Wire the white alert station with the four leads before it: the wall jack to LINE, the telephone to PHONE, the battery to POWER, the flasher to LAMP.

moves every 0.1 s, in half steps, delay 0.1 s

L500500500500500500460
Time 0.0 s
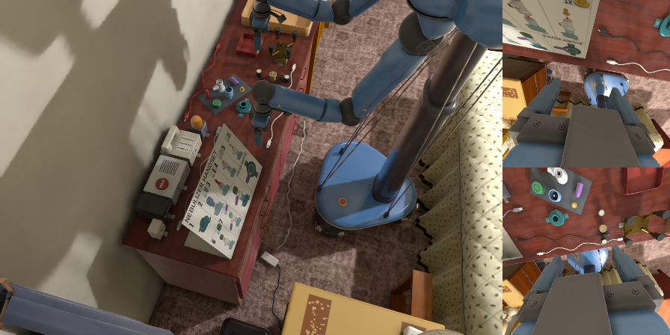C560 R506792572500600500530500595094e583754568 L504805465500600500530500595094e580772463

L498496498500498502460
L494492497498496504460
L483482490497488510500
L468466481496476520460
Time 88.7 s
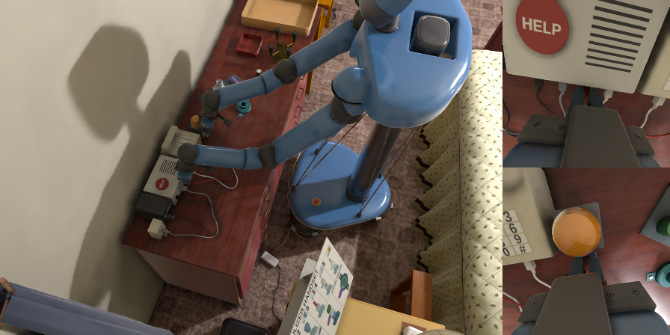C560 R445859506484598506530499595013e527797533 L426859445484599505530500596013e509828453

hold
R484500504 L486500503
R496500500501500508513 L498500500503502508513
R498500502 L500500500
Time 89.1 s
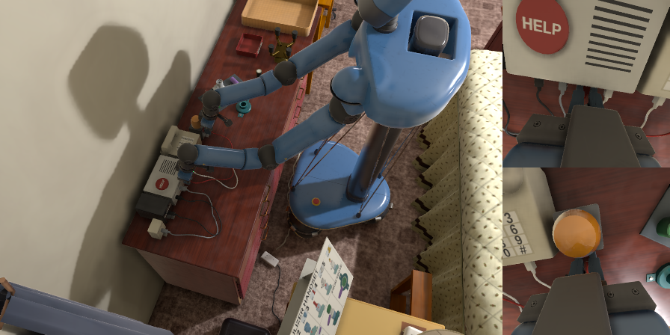C560 R445859506483598506530499596013e529802533 L426859445483598506530500595013e510830453

R496500502501500506500
L500500502500500502500
hold
L500500500
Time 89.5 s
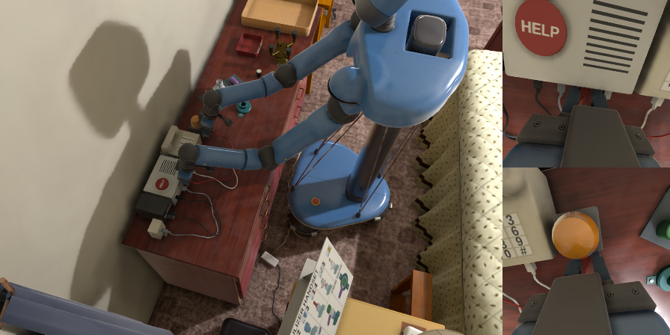C560 R445859507480598506530500596026e530804534 L426859446481598506530500595026e510830453

hold
R502498500
hold
hold
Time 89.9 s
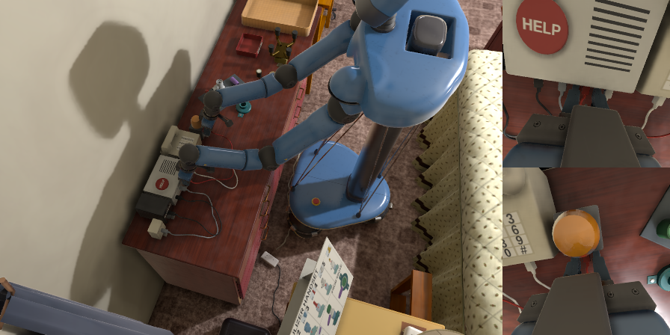C560 R445859506480598506530500596026e530804534 L426859445481598506530500595026e511830453

hold
R500498500 L500498500
R500492500 L500492500
R500484500e500486500 L500484500e500486500
R500474500e500474500 L500474500e502474500
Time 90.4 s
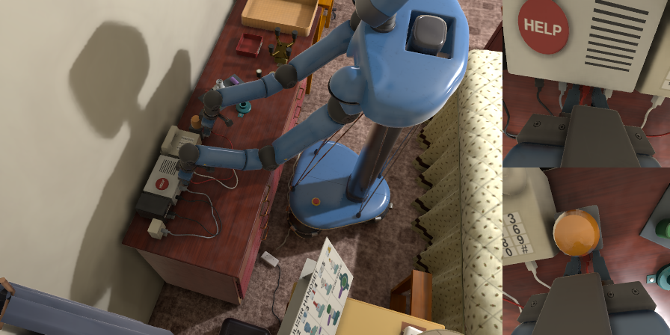C560 R445857506480598507530500596026e530803534 L426857445481598506530500595026e510829453

R502468500e500466500 L502468500e502466500
R502462500e500462500 L502462500e502464500
R500454500e500460500 L500456500e500460500
R500448500e500460500 L500448500e498458500
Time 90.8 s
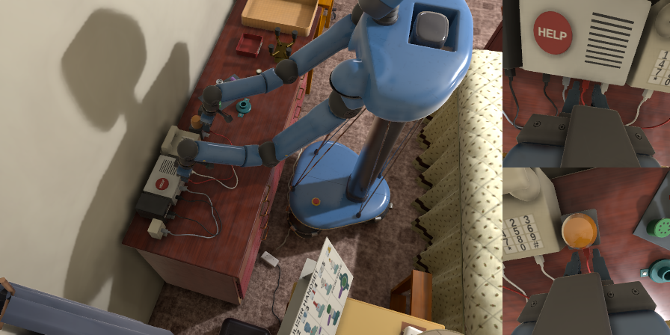C560 R445848506480598506530500596026e530795533 L426848445481598506530500595026e510821453

R500452500e500460500 L500452502e498458500
R500458500e500460500 L500458502e500460500
R502462502e500462500 L502462500e500462500
R502462500e500462500 L502460500e502462500
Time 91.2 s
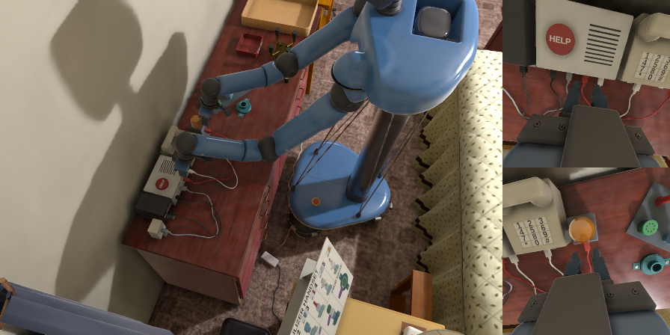C560 R445838506480598506530500596026e530786534 L426838445481598506530500595026e510812453

R500464500e500460500 L500462500e502462500
R500460500e500460500 L500460500e500460500
R500460500e500460500 L500462500e500460500
R500460500e500460500 L500460500e500460500
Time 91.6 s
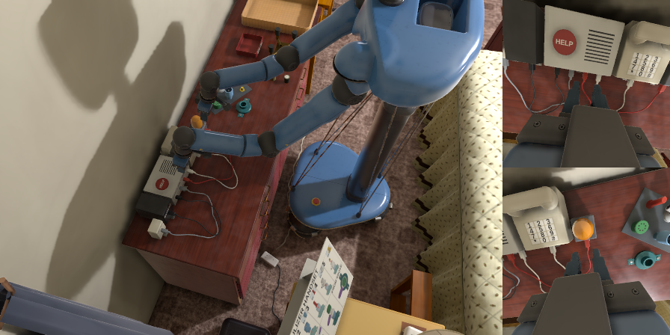C560 R445830506480598506530500596026e530777533 L426830445481598506530500595026e510803453

R502460500e500462500 L502460500e500462500
R502460500e500462500 L500460500e502462500
R500460500e500460500 L500460500e500460500
R500460500e500460500 L500460500e500460500
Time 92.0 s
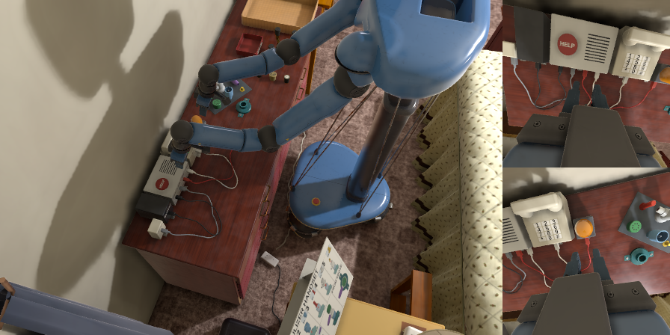C560 R445821506480598506530500596026e530768533 L426821445481598506530500595026e510794453

R500460502e500460500 L502460500e502462500
R500458502e500460500 L502458500e502460500
R502460500e500460500 L500460500e500460500
R502460500e500460500 L500460500e500460500
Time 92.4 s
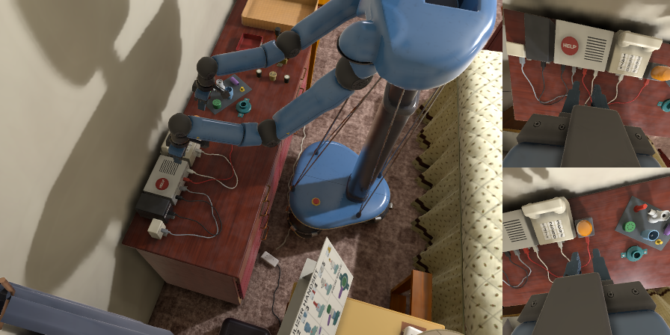C560 R445812506480598506530500596026e530759534 L426812445481598506530500595026e510785453

R500458500e500460500 L500458500e500460500
R500460500e500460500 L500460500e500462500
R500462500e500460500 L500462500e502462500
R500462500e500460500 L502462500e502462500
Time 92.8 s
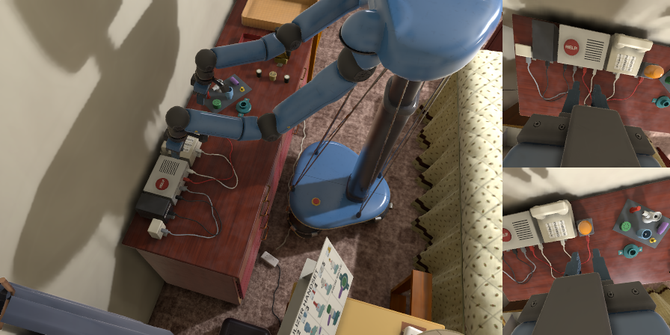C560 R445803506480598506530500596026e530750534 L426803445481598506530500595026e510776453

R500458500e500460500 L502458500e500460500
R502460500e500462500 L500460500e500460500
R502460500e500462500 L500460500e500460500
R502460500e500460500 L500460502e500462500
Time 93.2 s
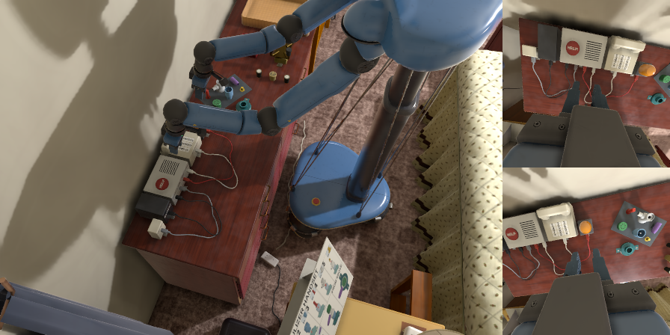C560 R445794506480598506530500596026e530742533 L426794445481598506530500595026e510767453

R500460500e500460500 L500458502e500462500
R500462500e500460500 L502462500e502462500
R500466500e500460500 L502466500e504462500
R500472500e500462500 L500472500e504464500
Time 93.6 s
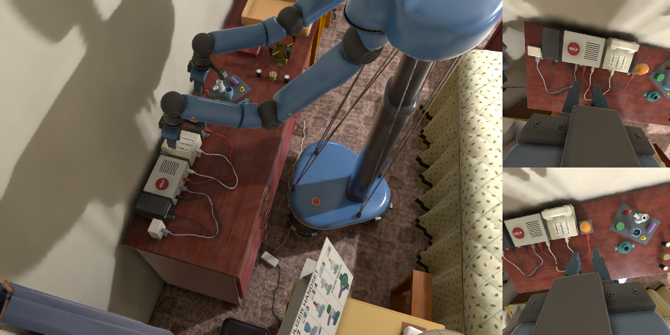C560 R445786506480598506530500596026e530732533 L426786445481598506530500595026e510758453

R500480500e500474500 L500480500e502474500
R500488502e500488500 L500488500e502488500
hold
R500498500
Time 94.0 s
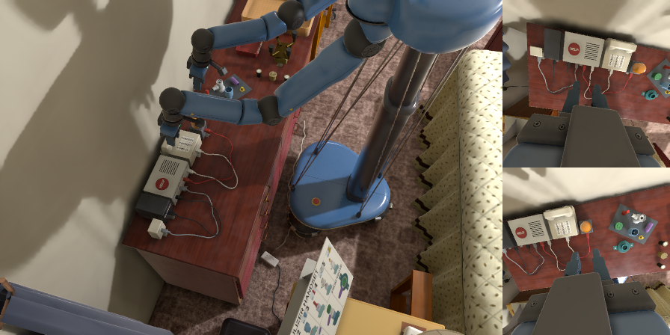C560 R445783506480598506530500596026e530729534 L426783445481598506530500595026e511755453

hold
hold
L502498500
R502496500 L504498498500500500514
L507500493500498502500
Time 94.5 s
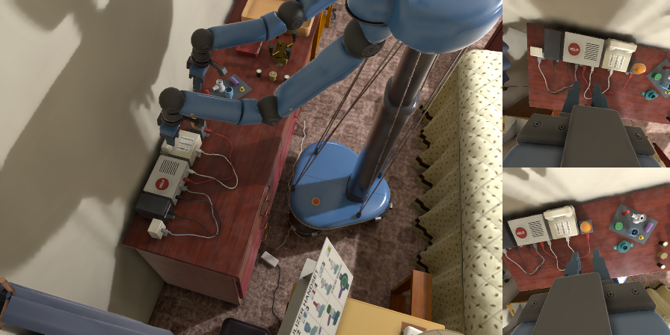C560 R445783506480598506530500596026e530729534 L426783445481598506530500595026e511755453

R502496500 L516506480498492504500
R504492500500500498500 L536514458494484505500
R508490497500500496500 L556520436493478507500
R510486497498500496500 L571526419493474511500
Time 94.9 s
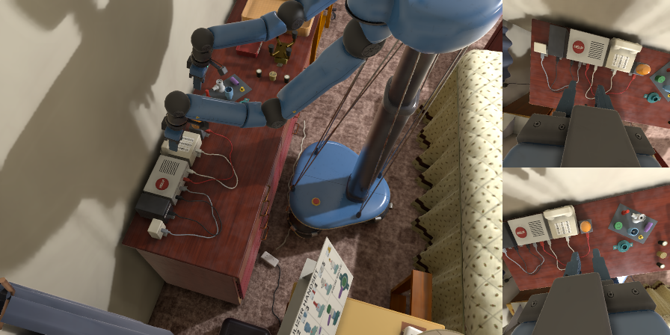C560 R446782506482598506530499596026e530729533 L433786436477597501519504598040e519762451

R512484497498500496500 L580530410491470511500
R512486497500500496500 L584532408489468509500
R510486497500500496500 L583532406487468509500
R508486497497500494500 L581530406487468507500
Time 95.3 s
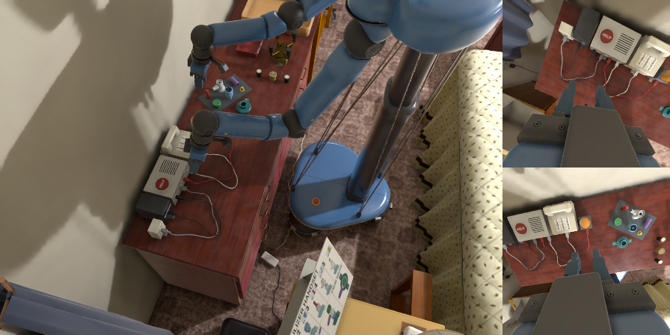C560 R448779505484599505529500596026e530729533 L449792418470595489498511599040e537772449

R508486499497500494500 L582530408486468505500
R508486499500500496500 L582532408486468505500
R510488497500500496500 L583532406486468505500
R510486495497500494500 L585530405484470505500
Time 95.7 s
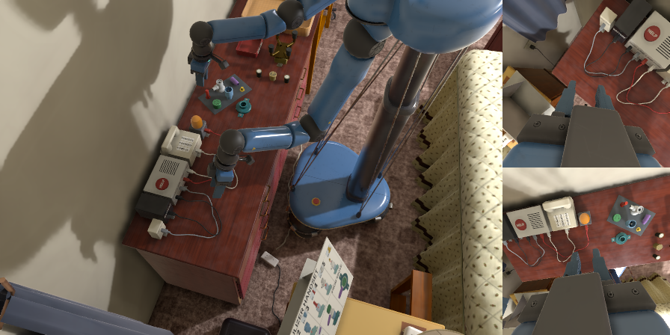C560 R449776505488599504529500596026e530728533 L467800397470591472473520594040e551777449

R510486497 L585530405484470504500
R510486499500500496500 L586530407484470502500
R510488497499500494500 L586530407484470502500
R508486497497500494500 L586530407484470502500
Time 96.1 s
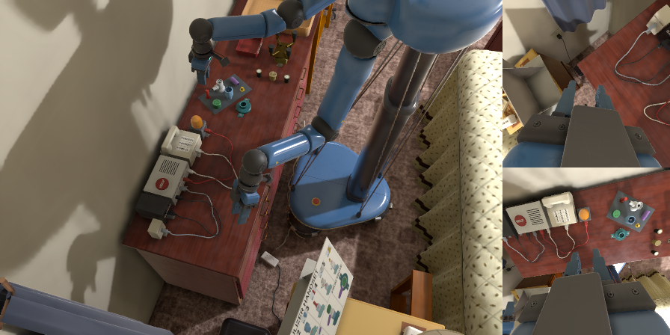C560 R452773504492600503529500596026e529727533 L489807373477586454449530581040e560779451

R510486497 L588532407486470499500
R508486499500500496500 L588532407486470497500
R510488497499500494500 L587530405484470498500
R510486497 L587528405484470498500
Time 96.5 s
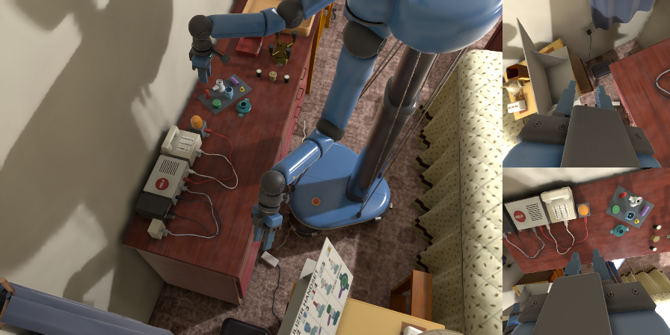C560 R454770504496600502529500596026e529726533 L508814352490580441433538563040e563779449

R510486497498500496500 L588528409485470495500
R510486497497500494500 L584528414487472493500
R506486499 L575526421487474495500
R506490499500500496500 L560520436489480495500
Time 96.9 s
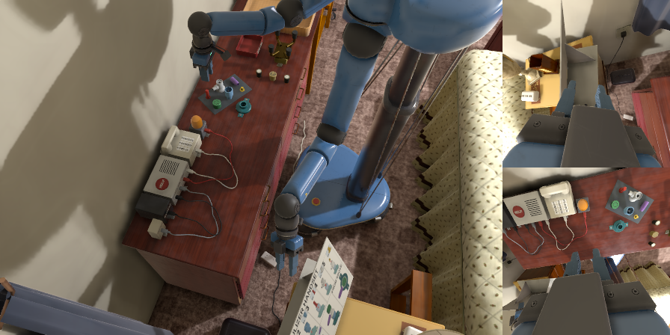C560 R455767503498600500529500596026e529725533 L527821332506574433422546543040e562777442

R506494499 L544514454494486497500
L524508474496492498500
L511502489498496498500
hold
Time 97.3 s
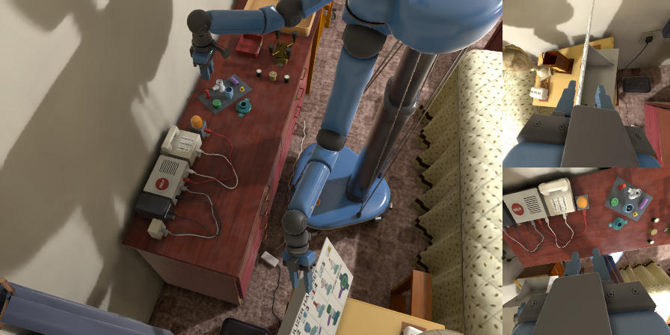C560 R456766503499600500529500596026e528725533 L533823326512571431420549536040e561776438

hold
hold
hold
hold
L501504494
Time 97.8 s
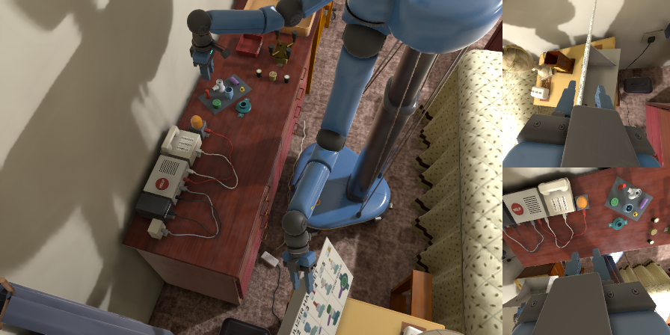C560 R456767503500600500529500596026e528725533 L534823325513571431420549536040e561776438

L503510488
L506522477
L507532469
L507534467
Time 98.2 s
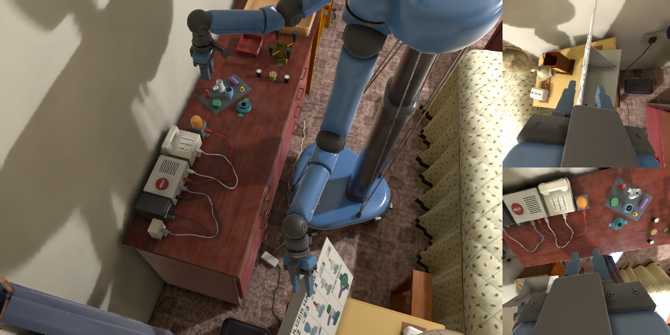C560 R456766503500600500529500596026e528725533 L534827322513571431420549536040e560774433

L507532471
L504520480
L503508490
hold
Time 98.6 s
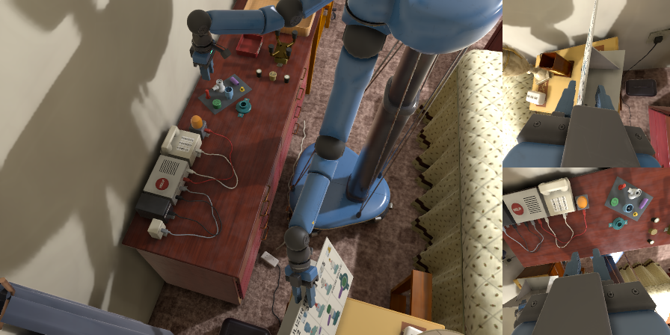C560 R456767503500600500529500596026e528725533 L535833316513571431420549536040e558772428

hold
L500498502500500500460
L500500500
hold
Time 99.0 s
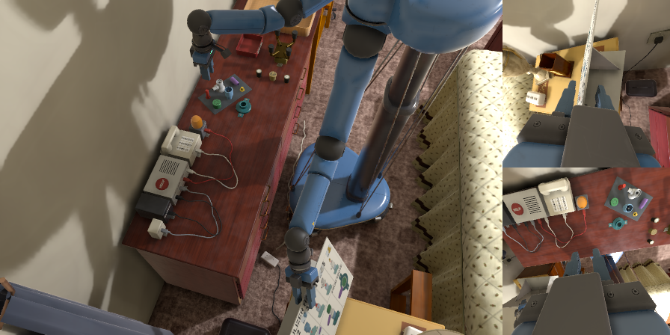C560 R456767503500600500529500596026e528725533 L536833316513571431420549536040e558772428

hold
hold
hold
hold
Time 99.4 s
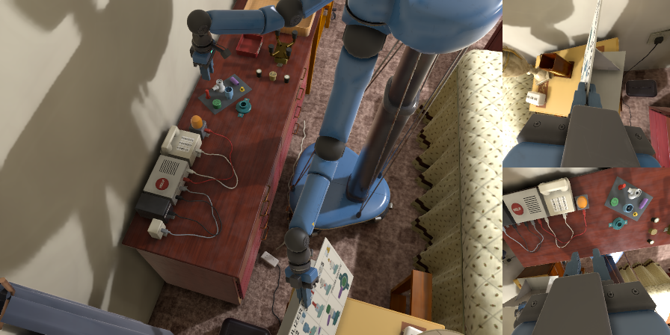C560 R456766503500600500529500596026e528725533 L536833315513571430421550535007e558772428

hold
hold
hold
L496496504
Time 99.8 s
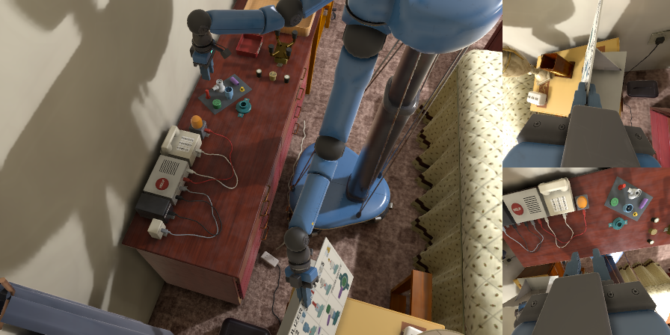C560 R456766503500600500529500596026e528725533 L536833316514570430421550535007e558772428

L491488513
L485470530502498504500
L477452550502496502500
L471444573500498502500
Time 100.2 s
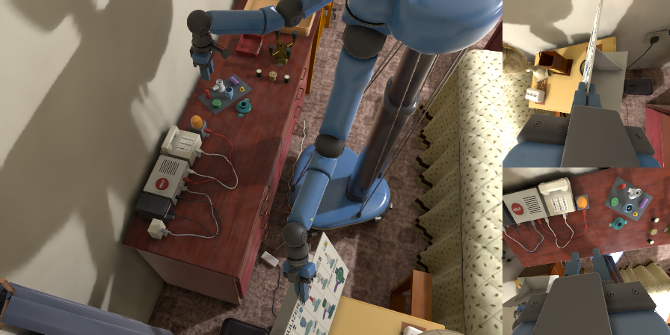C560 R456767502500600500529500596026e528725533 L532827322513573433419547535007e559774434

L470444587500498502500
L473446595500496502500
L475450599500496502500
L475456599500496502500
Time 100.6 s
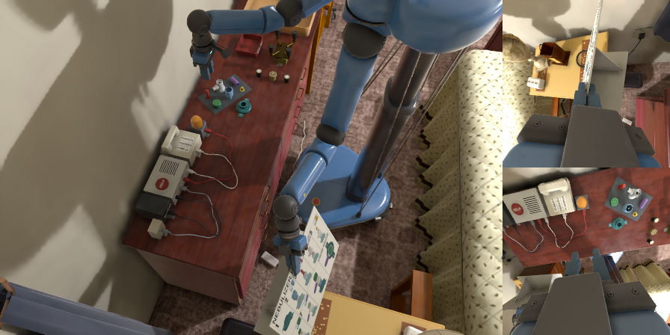C560 R456767503500600500529500596026e528725533 L526816344513575435417545534007e563778448

L473458599500496504500
L471462599500496504500
L467464600500496502500
L461466600500496502500
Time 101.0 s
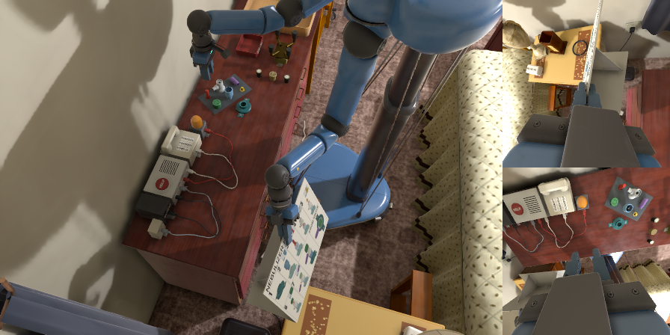C560 R456766503500600500529500596026e528725533 L519808366514576437415542532007e568780458

L457468598500496504500
L451476595502496504500
L444480592502496504500
L442486588
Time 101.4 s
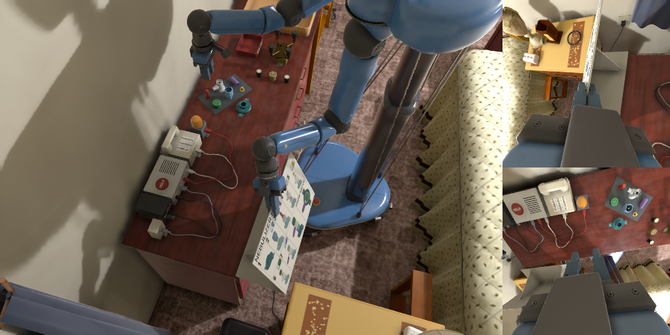C560 R456766503500600500529500596026e528725533 L509803388514578439413539530007e568780460

L444490584500498502500
L456498570502498504500
R502498500 L471502553502498504500
R502498500 L483502532
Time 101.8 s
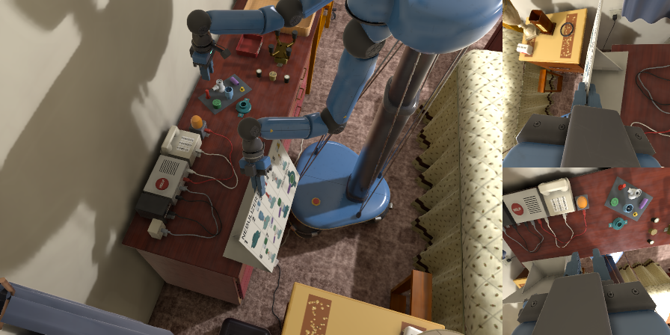C560 R456767503500600500529500596026e528725533 L499803403513579440411536529007e565780460

L493502515
L499500506
hold
hold
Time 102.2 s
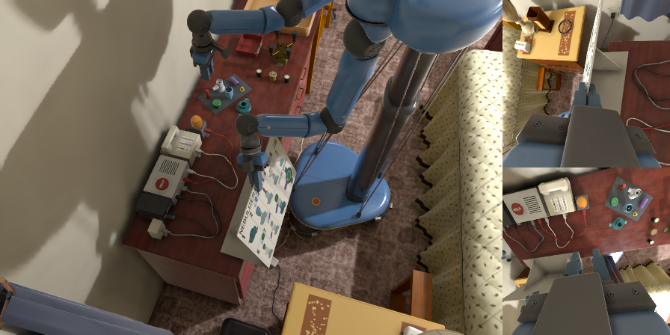C560 R456766503500600500529500596026e528725533 L498803405513579440411536529007e565780460

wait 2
L502500500
L502504500
L500508502
L500510502
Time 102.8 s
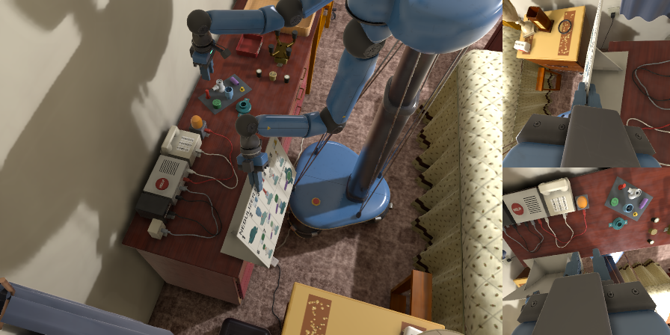C560 R456766503500600500529500596026e528725533 L498805405513579440411536529007e565780461

L502510502
L502508500
L500508500
L500508502
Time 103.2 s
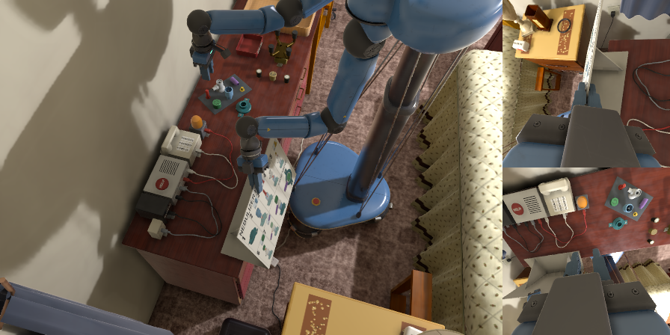C560 R456766503500600500529500596026e528725533 L498807405513579440411536529007e566780461

L502508502500500498500
L502508502
L502510502
L502512502
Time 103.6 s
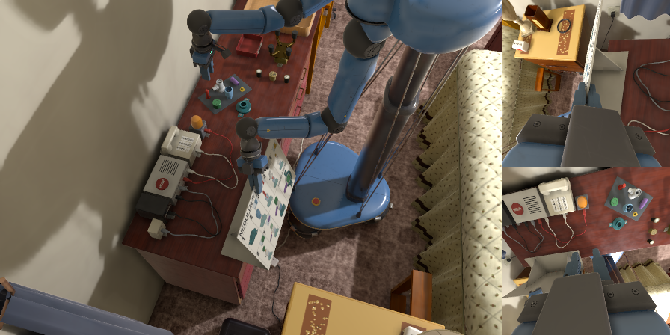C560 R456766503499600500529500596026e528725533 L498809405513578439411536528007e566780461

L500498500500500500500
L500498500502500498500
hold
hold
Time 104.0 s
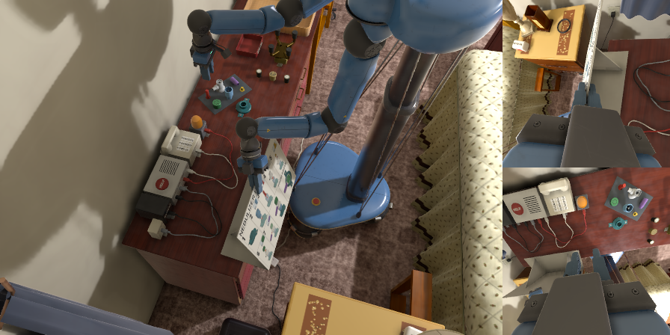C560 R456767503500600500529500596026e528725533 L498809405513578439411537528007e566780461

hold
hold
L498498502504500500500
L492500505
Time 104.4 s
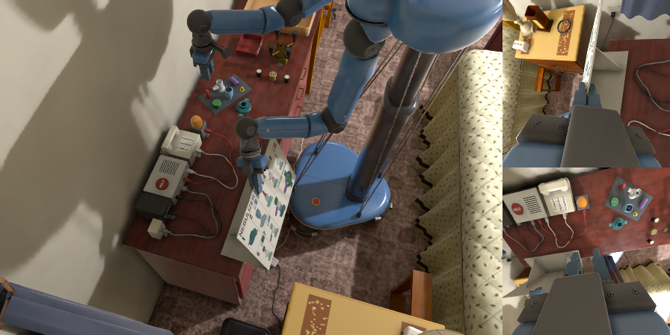C560 R456766503500600500529500596026e528725533 L498809405513578439411536528007e566780461

L477502510
L461502514
L447506517
L440512520
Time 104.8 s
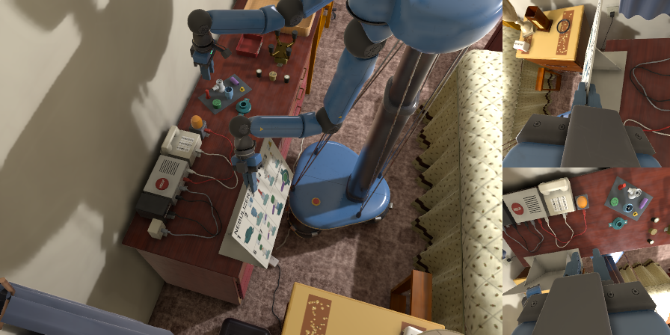C560 R456766503499600500529500596026e528725533 L491809408515578439412539527007e558779460

L438512520
L437510518
L435508518
L436508520505500510500
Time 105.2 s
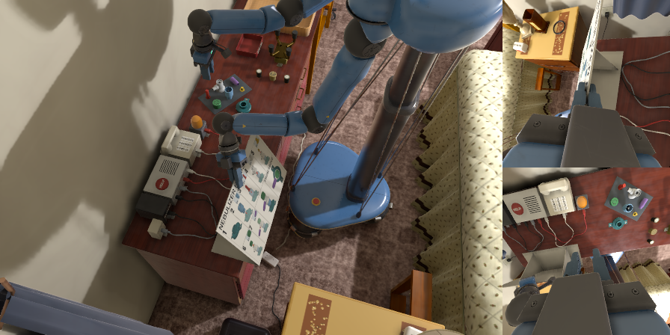C560 R456766503499600500529500596026e528725533 L478809412517577438413541527008e546776459

L434506520
L434508520
L434508520
L436508520
